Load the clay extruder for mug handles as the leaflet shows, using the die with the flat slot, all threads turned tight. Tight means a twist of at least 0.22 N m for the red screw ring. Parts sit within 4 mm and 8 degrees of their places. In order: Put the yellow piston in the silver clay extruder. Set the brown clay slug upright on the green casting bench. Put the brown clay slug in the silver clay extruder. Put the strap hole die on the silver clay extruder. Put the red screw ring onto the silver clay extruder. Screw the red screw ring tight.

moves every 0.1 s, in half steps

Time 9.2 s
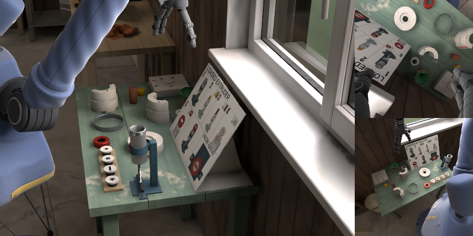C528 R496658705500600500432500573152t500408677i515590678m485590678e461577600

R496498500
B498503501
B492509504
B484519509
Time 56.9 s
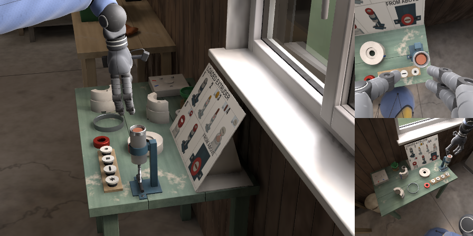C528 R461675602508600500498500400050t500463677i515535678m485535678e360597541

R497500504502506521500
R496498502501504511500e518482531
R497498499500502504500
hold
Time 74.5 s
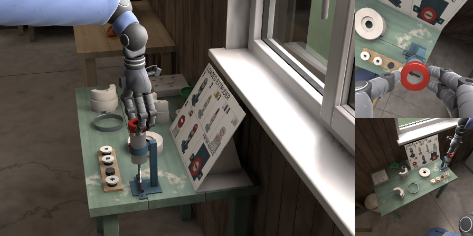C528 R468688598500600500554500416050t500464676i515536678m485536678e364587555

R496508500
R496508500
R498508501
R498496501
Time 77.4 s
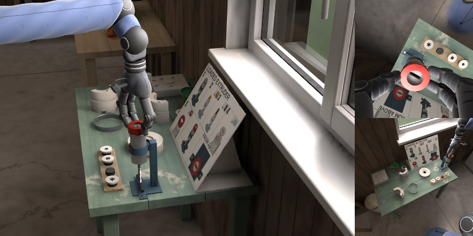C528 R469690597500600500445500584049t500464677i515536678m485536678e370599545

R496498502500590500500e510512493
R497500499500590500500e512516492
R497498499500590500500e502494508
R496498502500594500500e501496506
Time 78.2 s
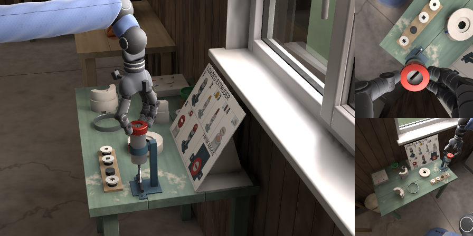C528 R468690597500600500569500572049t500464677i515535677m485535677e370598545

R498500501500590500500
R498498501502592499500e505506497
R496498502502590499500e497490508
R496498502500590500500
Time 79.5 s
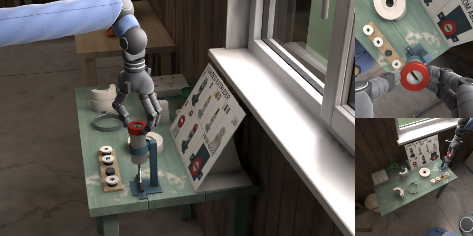C528 R468690597500600500589500454049t500464677i515535678m485535677e371600544

Rt500499500i500501500m500501500e496482513
Rt500498500i500502500m500502500e494480514
R498500501500490500500t500497500i500503500m500503500e494482514
R497500499500454500500t500497500i500503500m500503500e493482517
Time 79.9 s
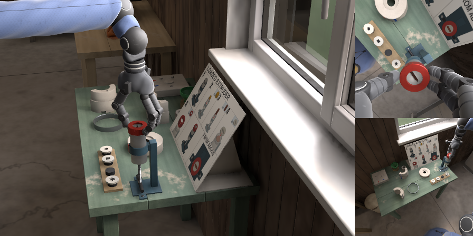C528 R468691597500600500591500459055t500461677i515538678m485538677e369595547

R496498500500418500500t500497500m500503500
R496494500501404497500i500501500m500501500
R497496499501408497500
R496496497500410500500
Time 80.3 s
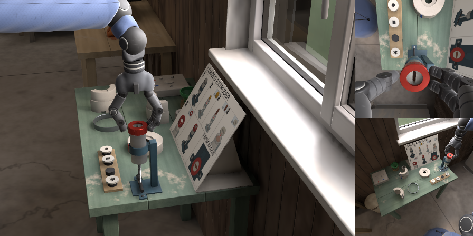C528 R468690597500600500597500525059t500458677i515539677m485540677e366591551

R499498498500406500500i500501501m500501501e502486517
R500496500500400500500
R499496498500398500500
R497496499500396500500
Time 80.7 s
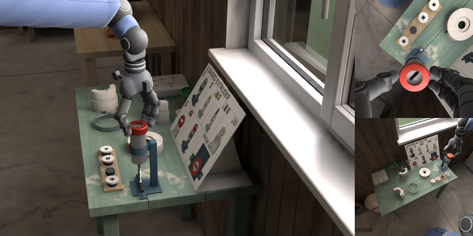C528 R468690597500600500564500577060t500458677i515541678m485541678e364586556

R497498499500398500500e492476529
R500496500501400497500
R500496500501402497500e499488516
R497496499500400500500e505498506
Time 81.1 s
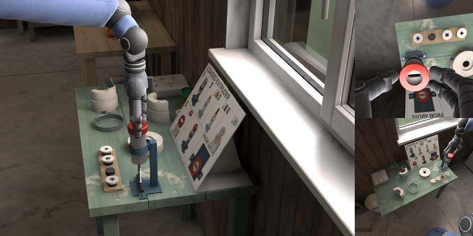C528 R468690597500600500487500599060t500458677i515541678m485541678e361581561

R498498501500402500500e509504500
R500498500500404500500e508506498
R498496501499402498500e509504500
R498496501500402500500e509504500
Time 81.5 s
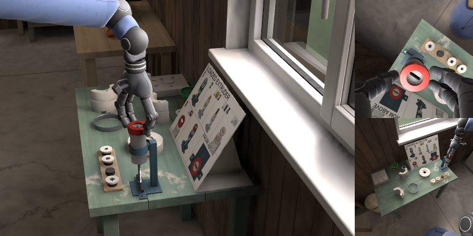C528 R469690597500600500425500566060t500458677i515541678m485541678e362581561

R499496503500400500500e509504500
R499498503500402500500e509504500
R498498501500402500500e508502498
R496496502500402500500e508504498
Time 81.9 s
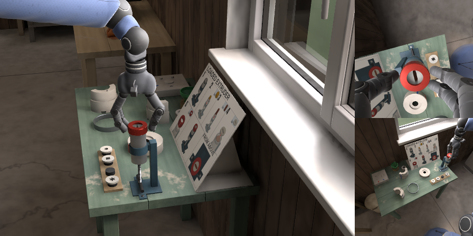C528 R469690597500600500400500501060t500458677i515541678m485541678e362581562

R496496502502400499500e505504497
R496498502502400499500e506504499
R498496501499402498500e508504498
R496498502499402498500e508506498
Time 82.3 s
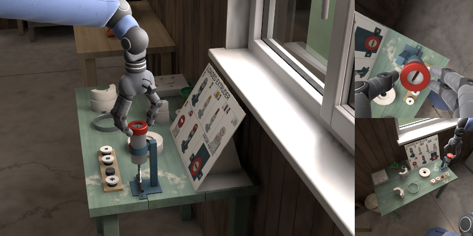C528 R469690597500600500424500435060t500458677i515541678m485541678e362581562

R496496502500402500500e508506498
R496496500500402500500e508504498
R496496500500402500500e508504498
R496498500500402500500e507504496
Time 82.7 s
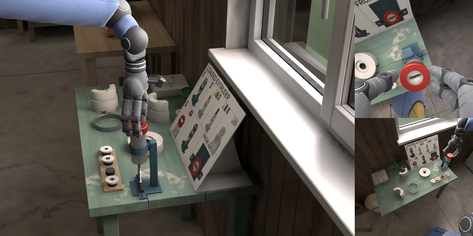C528 R468690598500600500486500401060t500458677i515541678m485541678e362581562

R496498500500402500500e507506496
R497496499500402500500e507504496
R496496500500406500500e506504499
R496496500500436500500
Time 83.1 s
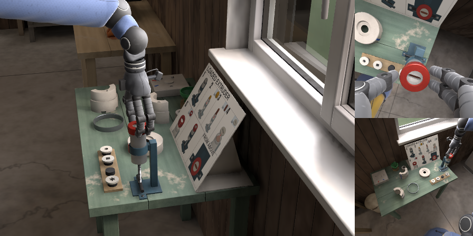C528 R468690598500600500551500414060t500458677i515541678m485541678e362581561

R496498500500474500500
R498496501
hold
Rt500504500i500496500m500496500
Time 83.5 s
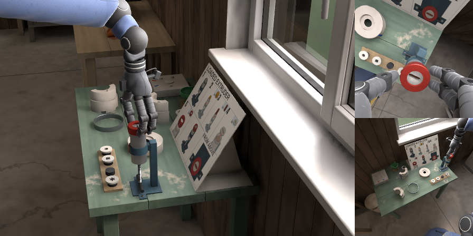C528 R468690598500600500555500417060t500458677i515541678m485541678e362580562

R497498499t500505500i500494500m500495500e513514485
Rt500505500m500495500e515522477
R497498499502502499500t500505500i500494500m500499500e517524476
R497496499500504500500t500504499i500497499m500497499e514522479
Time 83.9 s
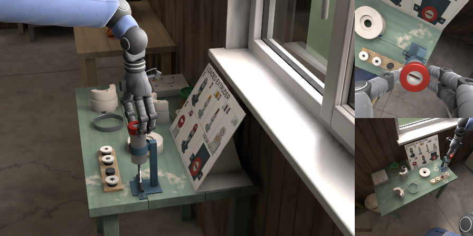C528 R468690597500600500555500416052t500462677i515536679m485538678e363583558

R498496501500514500500t500511497i500492498m500491498e516520483
R498498501500530500500t500518495i500486497m500486497
R498496501500560500500t500520494i500484496m500484496
R498496501500586500500t500521494i500484496m500484496
